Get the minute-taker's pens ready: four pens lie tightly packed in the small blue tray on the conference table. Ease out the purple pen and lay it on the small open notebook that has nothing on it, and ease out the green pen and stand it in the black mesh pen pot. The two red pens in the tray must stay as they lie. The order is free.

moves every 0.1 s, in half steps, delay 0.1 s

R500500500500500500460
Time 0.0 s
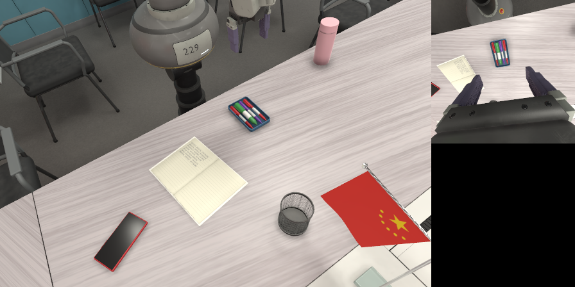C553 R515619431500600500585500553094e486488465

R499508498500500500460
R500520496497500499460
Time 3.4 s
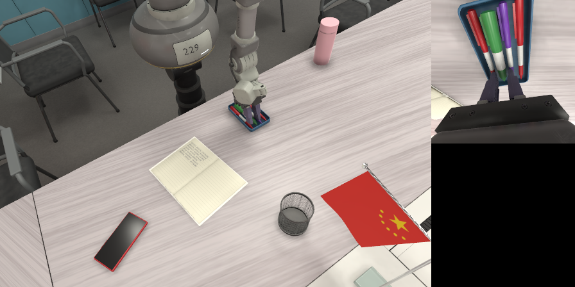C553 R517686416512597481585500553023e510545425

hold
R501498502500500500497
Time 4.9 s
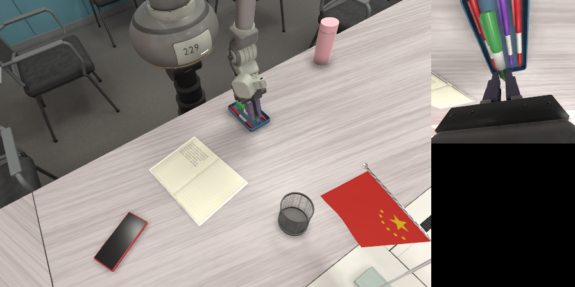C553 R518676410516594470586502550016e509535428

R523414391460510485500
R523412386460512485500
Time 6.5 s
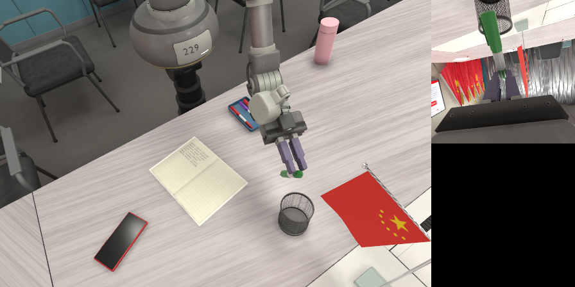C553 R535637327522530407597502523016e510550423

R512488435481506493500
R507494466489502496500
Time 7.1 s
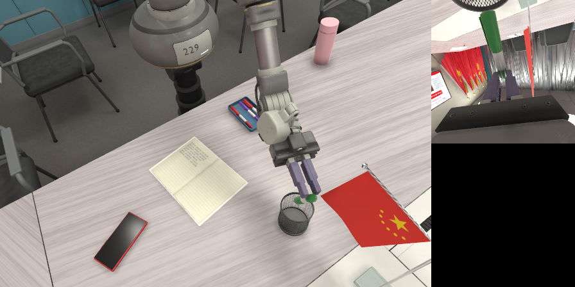C553 R538635316520518404598500520016e509558421

hold
R499516503
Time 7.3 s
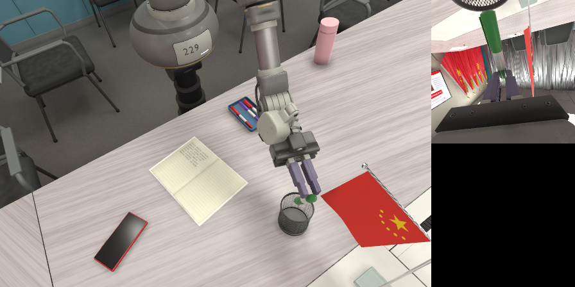C553 R538635316520518404598500520016e509558421

R500534504
R499562507
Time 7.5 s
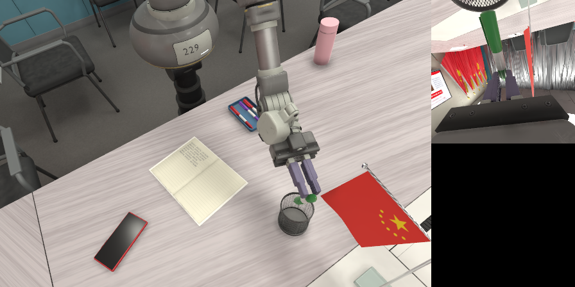C553 R538637316520518404598500520016e509559421

R497582508
R498594510
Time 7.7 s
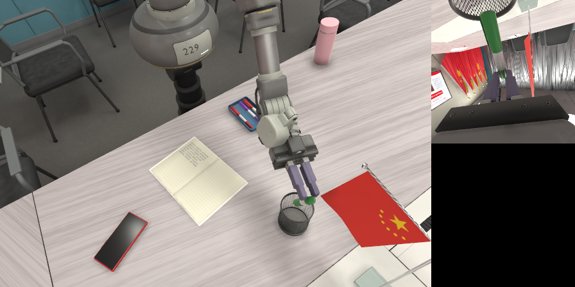C553 R538642317520518404598500520016e509565421

R498596510
R499586512
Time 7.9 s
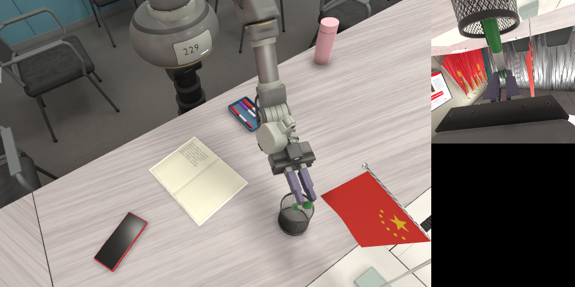C553 R537650317520518404598500520016e509573420

R498572510
R497550508
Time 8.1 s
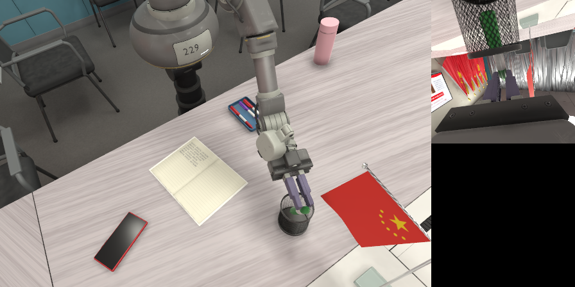C553 R537657318520518404598500520016e508579420

R498532505
hold
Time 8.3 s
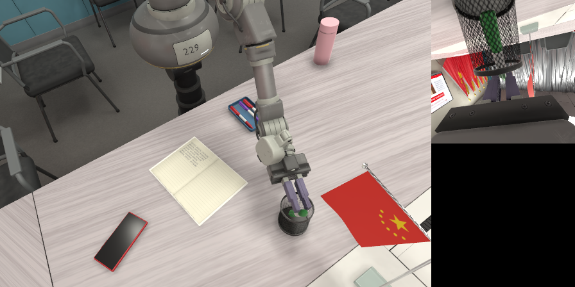C553 R537662319520518404598500520016e508582421

hold
R500500500
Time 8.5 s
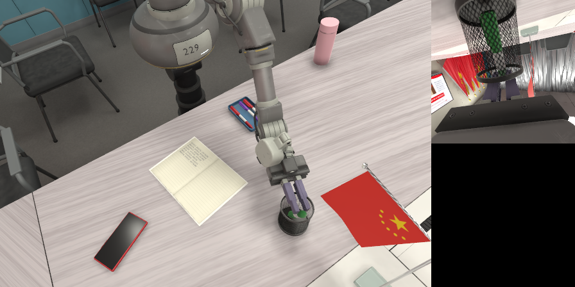C553 R537663319520518404598500520016e508583421

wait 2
R500500500500500500509
hold
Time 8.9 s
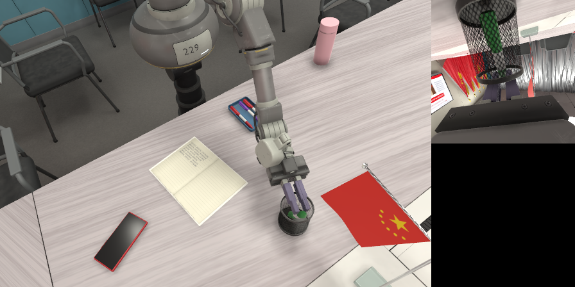C553 R537663319520518404598500520016e508583421

hold
hold
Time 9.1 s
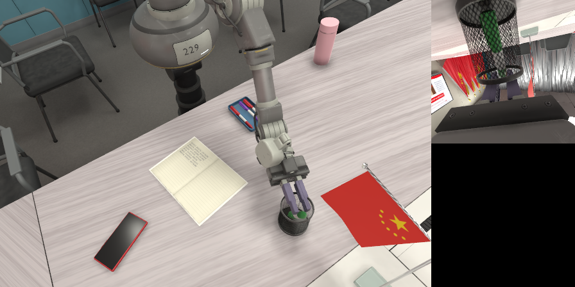C553 R537663319520518404598500520025e508583421

hold
hold
R499492507
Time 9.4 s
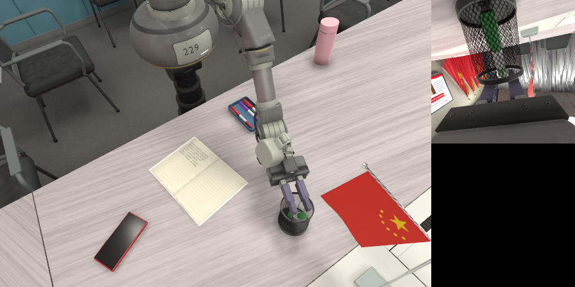C553 R537663319520518404598500520025e508583421

R497482517503498501500
R494466531507496501500
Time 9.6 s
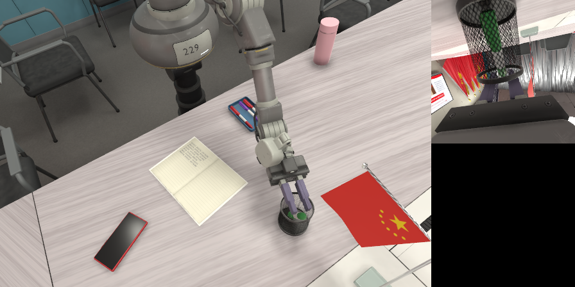C553 R537662320520518404598500520025e508581421

R490456546510496502497
R485456564514494502500
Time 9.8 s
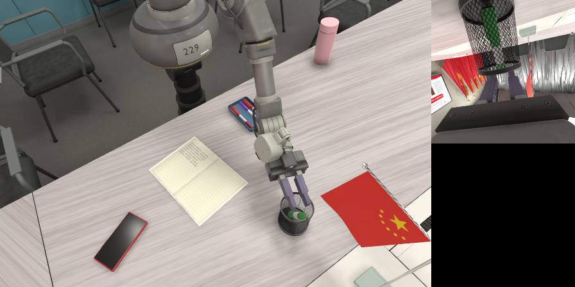C553 R536659323521521405598500522025e510574421

R483462584521492504500
R479478604528490503500
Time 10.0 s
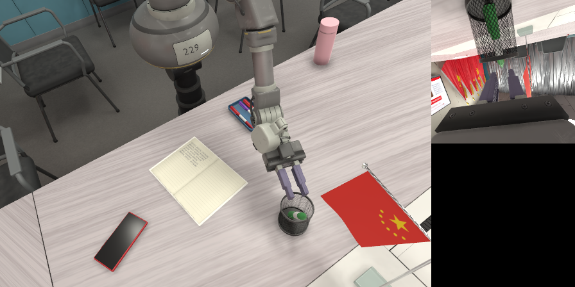C553 R535655329523526406597500524022e511565422

R474492622533486505497
R471504634537484505500
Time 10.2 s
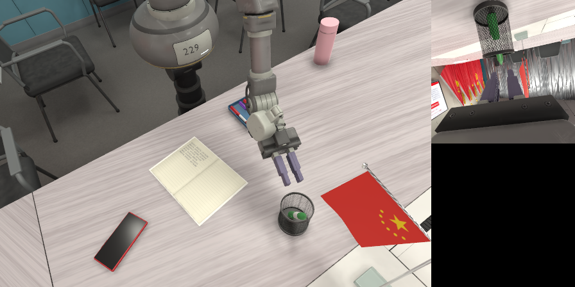C553 R533654339526534410596499527019e511556423

R471508640540484506497
R470508643540484506500
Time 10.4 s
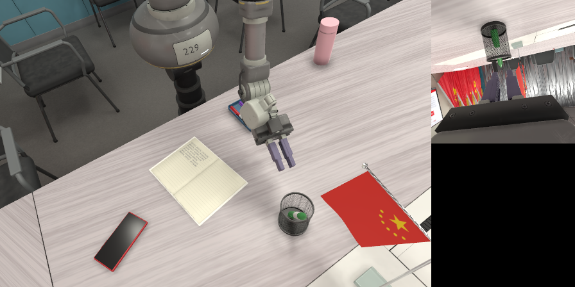C553 R530655350530544415595497532016e510548425

R471510645540484506500
R469514644540484506500
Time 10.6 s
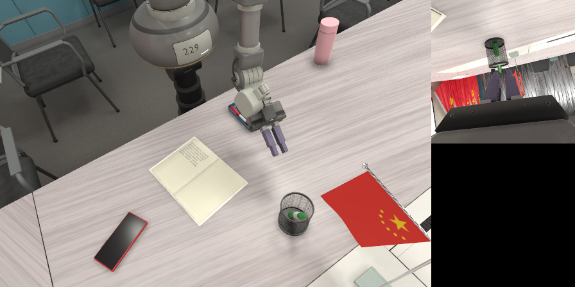C553 R528655362532554422593495535016e509541426

R469520644538484507500
R469528644538484507500
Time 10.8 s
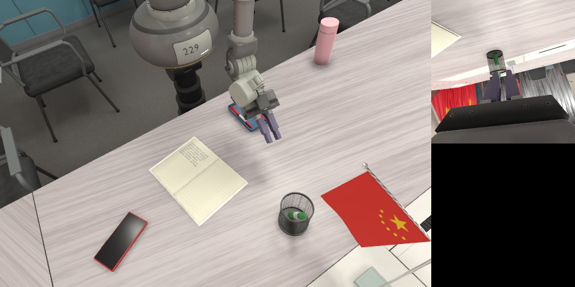C553 R525657374535563430592493539016e507536426

R470536643536484506500
R470542641536484506500
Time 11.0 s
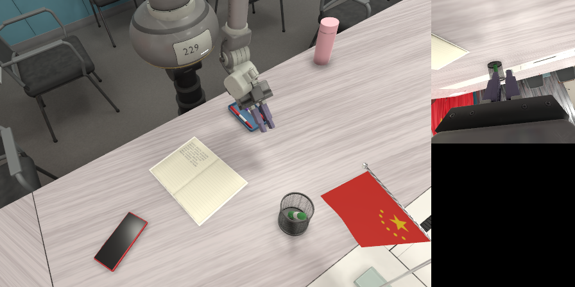C553 R523659386536570438590490542016e506534427

R470546641536484506500
R470548641536486506500
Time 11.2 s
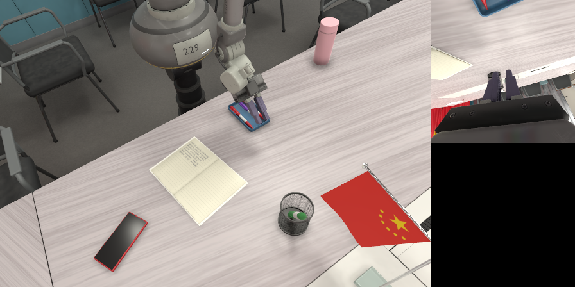C553 R520663398538576447588487545016e505534426

R470548641536486506500
R473550633533486505500
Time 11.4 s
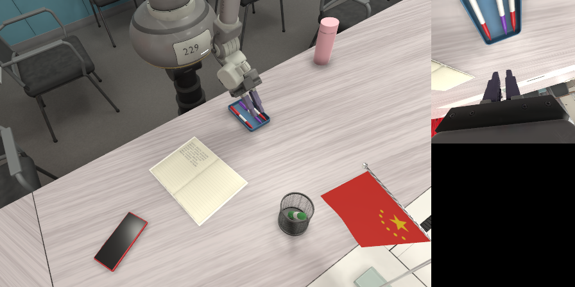C553 R518667409538581456587485547016e505536425

R476552621535484504500
R484558591536484506500
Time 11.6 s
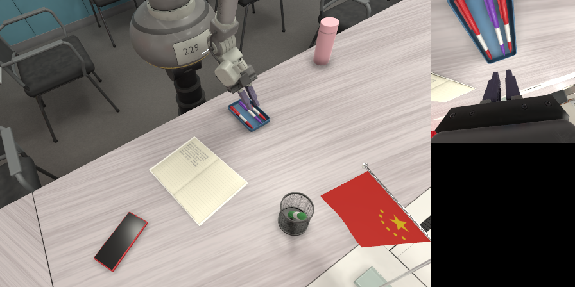C553 R516671420539585465585481549016e505539423

R491560559536486506500
R498554529528488505500
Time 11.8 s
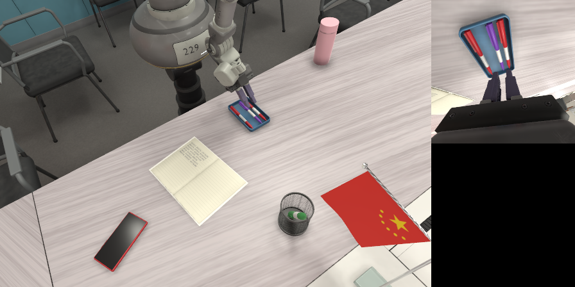C553 R515676426538589476583478551016e504542421

R500542511521492504500
R501524502
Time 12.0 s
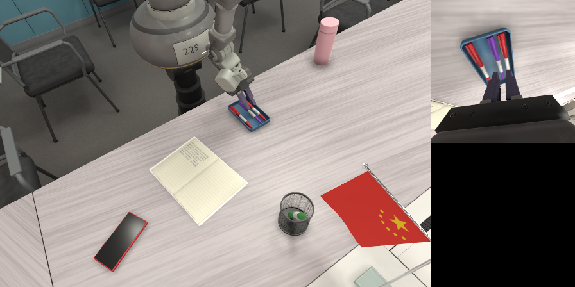C553 R515680427538591483582475551016e501545418

hold
hold
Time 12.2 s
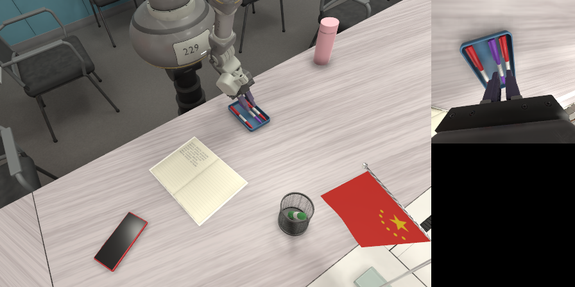C553 R515682427538591486582474551016e500546417

R500500500
hold
R500500500500498500500
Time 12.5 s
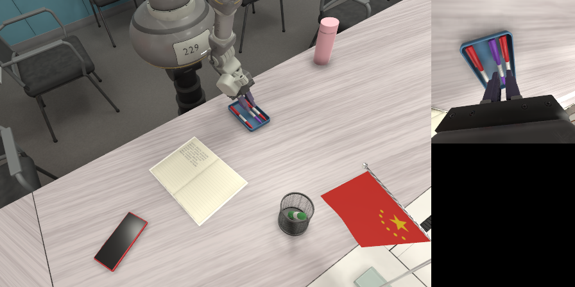C553 R515682427538591486582474551016e500546417

hold
hold
hold
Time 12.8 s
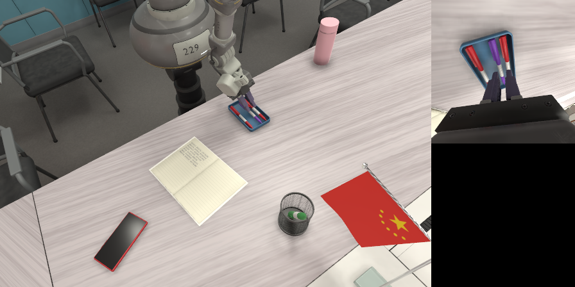C553 R515682427538592486581474552016e500546417

R501510497
R503520497
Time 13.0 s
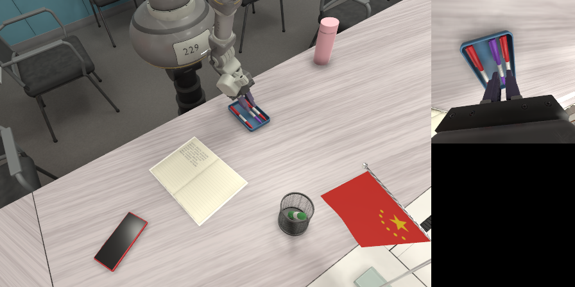C553 R515682427538591486581474552016e500546417

R504526494
R506526493
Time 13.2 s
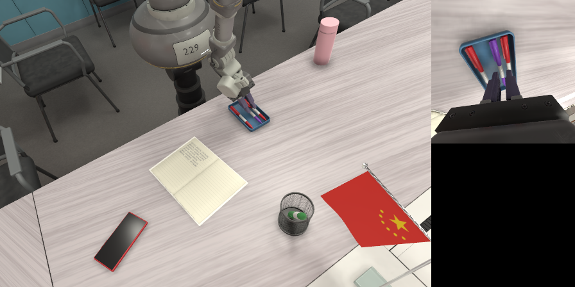C553 R515685427538591486581474552016e500548417

R505520496
R503512497
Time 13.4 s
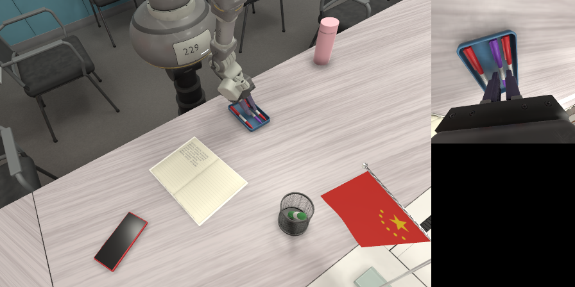C553 R516687426538591486581474552016e500550416

hold
hold
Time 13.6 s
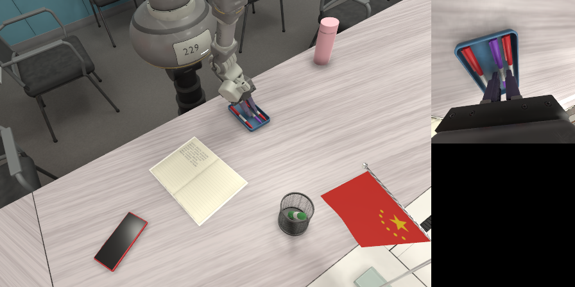C553 R516687426538592486581474552016e500551416

hold
R500500500500500500497
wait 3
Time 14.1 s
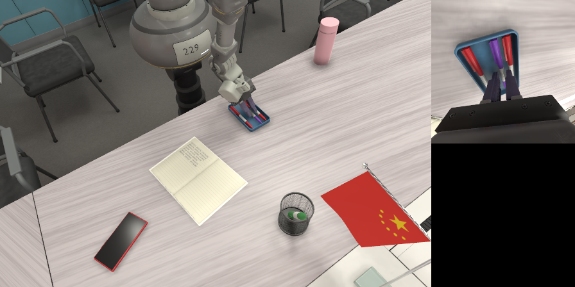C553 R516687426538592486581474552016e500551416

hold
R500500500500500500497
